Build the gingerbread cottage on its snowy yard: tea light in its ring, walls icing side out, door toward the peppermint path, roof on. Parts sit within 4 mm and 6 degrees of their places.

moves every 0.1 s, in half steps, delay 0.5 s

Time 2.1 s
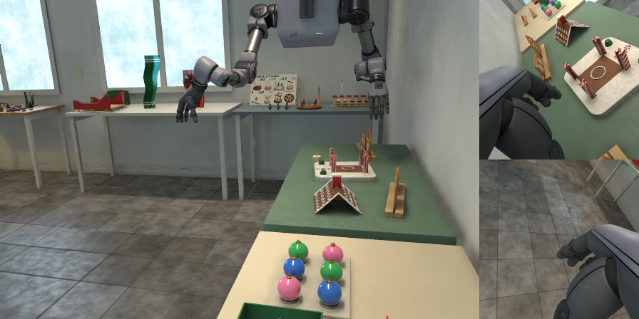C515 R450568647494599484436509577096t515488623i526605624m505606625r484606622l460602603e509527705 L646576679500600500527500596096t515512623i526395624m505394625r484394622l460398603e676529780

hold
B500497502
B499489509
B497479518
B496469527
B495459534
B494450541
B494444547
B494440551
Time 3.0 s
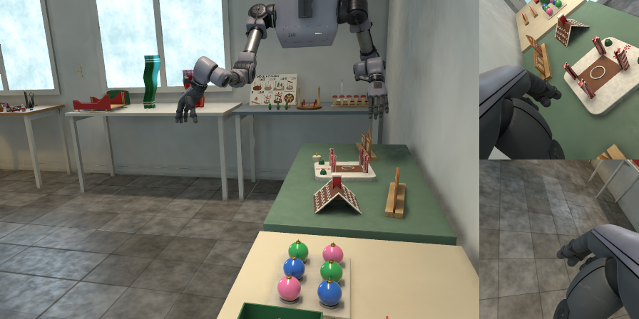C515 R449568644495599484434509575096t515488623i526605624m505606625r484606622l460602603e506527705 L644576683500600500524500597096t515512623i526395624m505394625r484394622l460398603e671529784

B494436553
B493434555
B493436554
B494437553
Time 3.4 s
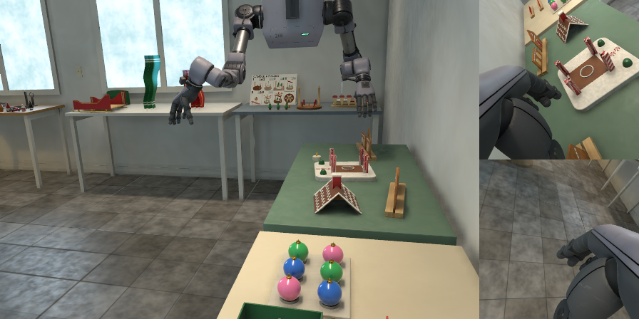C515 R443568636497599484426508566096t515488623i526605624m505606625r484606622l460602603e494527702 L632576698500600500512500599096t515512623i526395624m505394625r484394622l460398603e647529802

B494439551
B495446545
B495453540
B496461534
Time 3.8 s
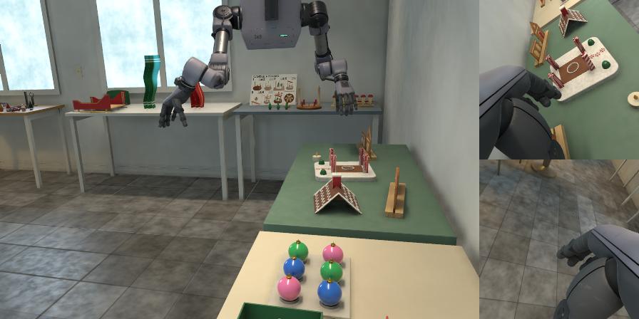C515 R438568623499599483416508553096t515488623i526605624m505606625r484606622l460602603e477527697 L614576715500600500495500600096t515512623i526395624m505394625r484394622l460398603e612529820

B496470526
B497480517
B498490508
hold
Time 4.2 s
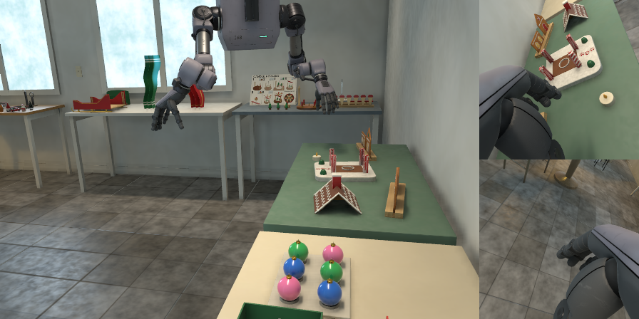C515 R436568612502599483409508541096t515488623i526605624m505606625r484606622l460602603e466527691 L598576726500600500482500598096t515512623i526395624m505394625r484394622l460398603e585529829

hold
hold
hold
hold
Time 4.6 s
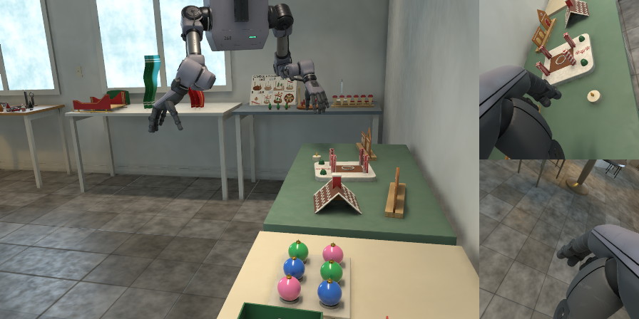C515 R435568606503599484407508535096t515488623i526605624m505606625r484606622l460602603e459527686 L589576731500600500475500597096t515512623i526395624m505394625r484394622l460398603e566529834

hold
Lr501511501l501502501
Lr504542494l505524507
Lr505563467l511553495
Lr504551447l512560467
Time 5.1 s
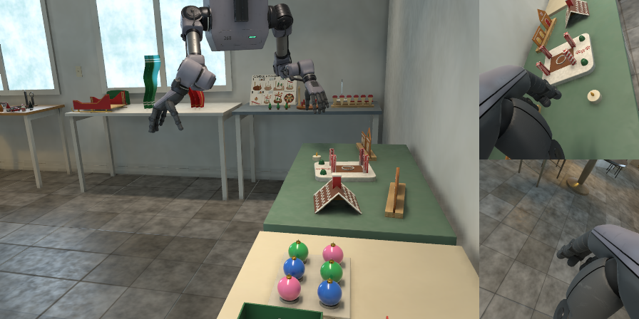C515 R435568606503599483407509535096t515488623i526605624m505606625r484606622l460602603e458527686 L589576731500600500475500597096t515512623i526395624m505394625r484394622l460398603e565529834

Lr501523457l507539454
Lr500504479l502511465
Lr500501493l499499485
Lr500500495l500499494
L500506490500508497500t500497501i500503501m500504500l500500496
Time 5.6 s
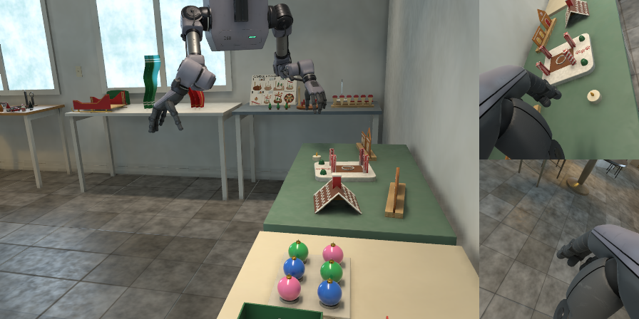C515 R435568606503599483407509535096t515488623i526605624m505606625r484606622l460602603e458527686 L589576731500600500475500597096t515512623i526395624m505394625r489449603l469439606e565529834

L498514476502520496500t500493501i499507501m500507500r500499498
L497528459501536494500t500490501i499510501m500510500
L497544446500554490500t500489501i499510500m500511500
L497550440500562487500t500490500i499510500m500511500
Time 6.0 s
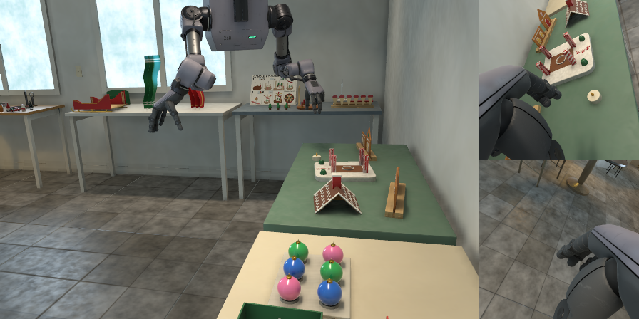C515 R435568606503599483407509535096t515488623i526605624m505606625r484606622l460602603e458527686 L589576731500600500475500597096t515512623i526395624m505394625r489461568l473462562e565529834

L497548443498562488500t500489500i499510500m500511500
L498546447495562488500t500489500i499510500m500510500
L498546447493564488500t500494500i500502500m500503500r500500499
L497548446493564488500t501483499i499508500m500509499r500500497l500500498
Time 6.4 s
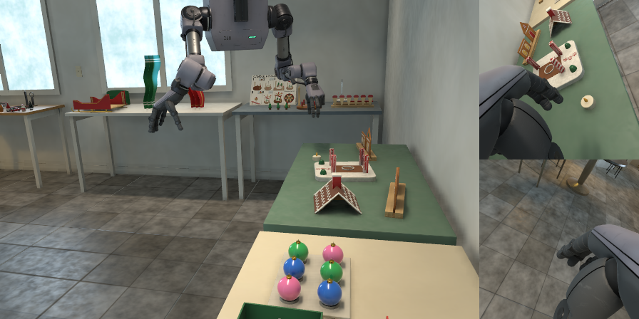C515 R435568606503599483407509535096t515488623i526605624m505606625r484606622l460602603e458527686 L589581725505600500496500600086t515504624i525404626m505402625r489460566l473463559e567533829

L498548447492562491500t500499500i500501500m500502500r500501500l500499500
L498550444491564492500t500496500i500503500m500504500r500500501
L501552442491564492500t499506500i500499499m500498500l500500501
L500550450491552495500i500499500
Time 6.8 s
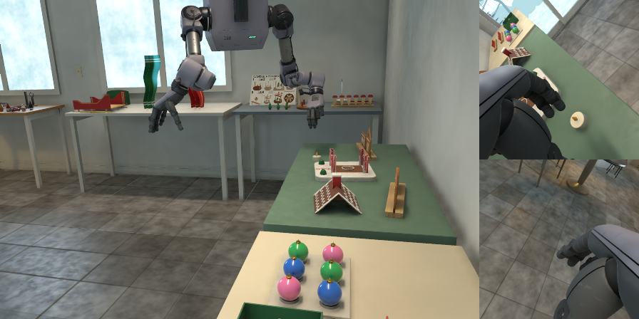C515 R435568606503599483407509535096t515488623i526605624m505606625r484606622l460602603e458527686 L588593710514599492549500587059t515490625i524416626m505416625r489460566l473463559e574543811

L501548463492538496500i500499500
L501538479495524497500
L498526491499510498500
L500516500
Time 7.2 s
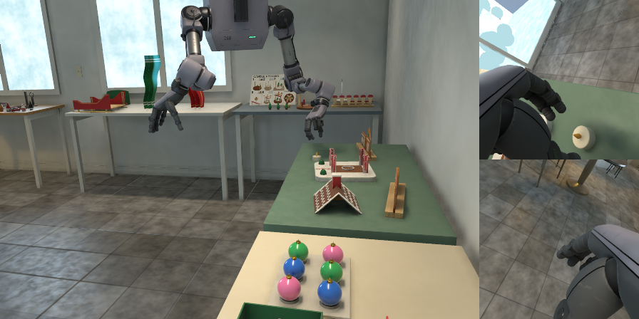C515 R435568606503599483407509535096t515488623i526605624m505606625r484606622l460602603e458527686 L588604697514597479584500555051t515485625i524419626m505420625r489460566l473462559e578549793

L501506502500500500500
hold
hold
L500500500
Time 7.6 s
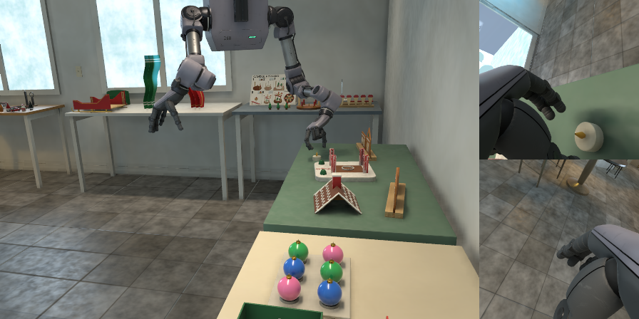C515 R435568606503599483407509535096t515488623i526605624m505606625r484606622l460602603e458527686 L588612691511596473593500537055t515488624i524418626m505418625r489460566l473462559e578550784

L497512500
L496524498499500498500
L496530498
L497530500
L500522500
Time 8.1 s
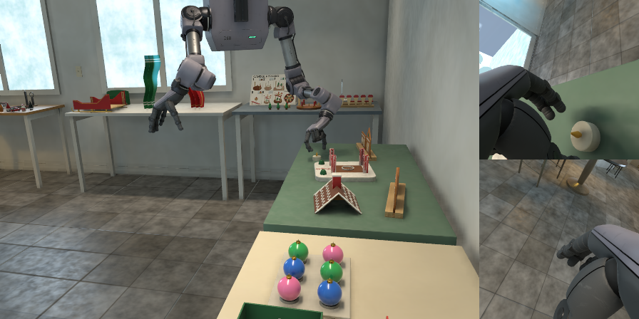C515 R435568606503599483407509535096t515488623i526605624m505606625r484606622l460602603e458527686 L588614692511596473593500536055t515488624i524418626m505418625r489460566l473462559e578550783

L500514500
L500510500
hold
L500502500
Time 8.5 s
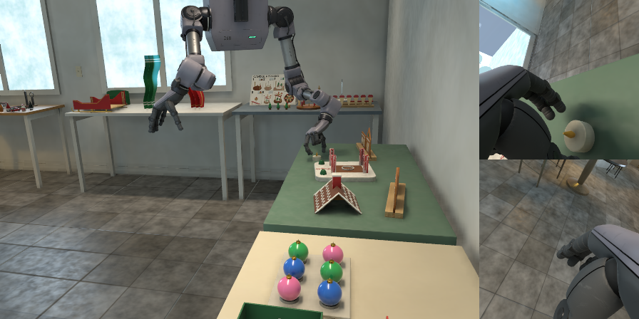C515 R435568606503599483407509535096t515488623i526605624m505606625r484606622l460602603e458527686 L587618691511596473593500536055t515488624i524418626m505418625r489460566l473462559e576551782

hold
hold
hold
Lt500496500i500503500m500503500
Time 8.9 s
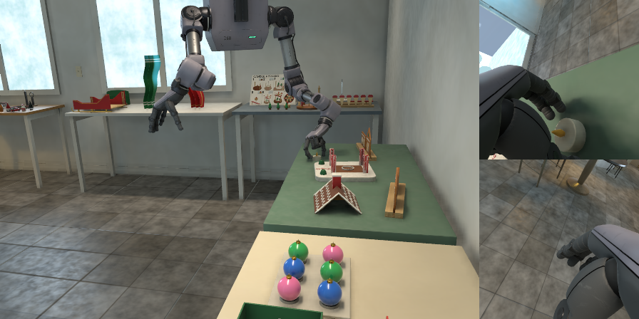C515 R435568606503599483407509535096t515488623i526605624m505606625r484606622l460602603e458527686 L587622691511595472593500536055t515488624i524418626m505418625r489460566l473462559e575551781

Lt500495500i500505500m500504500
Lt500495500m500504500
Lt500496500i500505500m500504500
Lt500496500i499505500m500504500
Lt500496500i499506500m500504500
Lt500496500i499506500m500504500
Lt500496500i499506500m500504500
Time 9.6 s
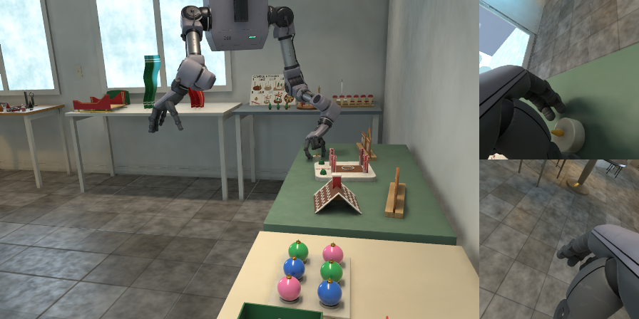C515 R435568606503599483407509535096t515488623i526605624m505606625r484606622l460602603e458527686 L587622691511595473593500536050t515485624i523420626m505420625r489460566l473462559e575551781

Lt500496500i499506500m500504501
Lt500501500i500501500m500504501
Lt500501500m500505500
Lm500506500
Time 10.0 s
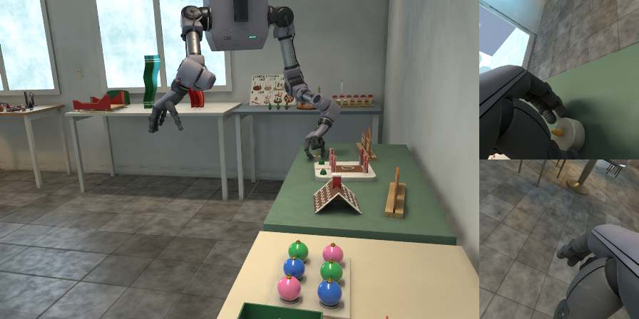C515 R435568606503599483407509535096t515488623i526605624m505606625r484606622l460602603e458527686 L587622691511595473593500536038t515480624i523428626m505426625r489460566l473462559e575551781

Lm500506500
Lt501495499i500503499m500501499
Lt501489498i500506499m500502498r500500498l500500499
Lt501485497i499507498m500504497r500500497l500500497
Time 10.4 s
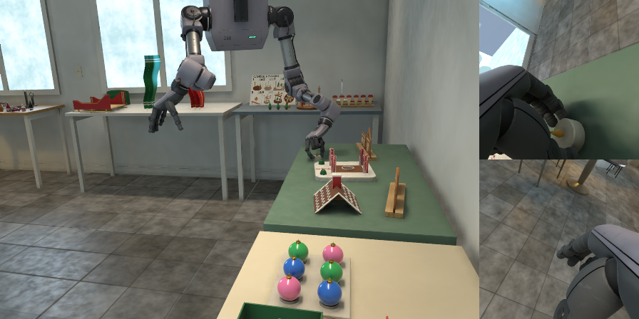C515 R435568606503599483407509535096t515488623i526605624m505606625r484606622l460602603e458527686 L587622691511595473593500536033t515479625i522431626m505430626r489460566l473462559e575551781

L500496500t500488498m500505498
L500490500i500506499r500500497
L501482502t501490498r500500497l500500498
L500474500l500500498
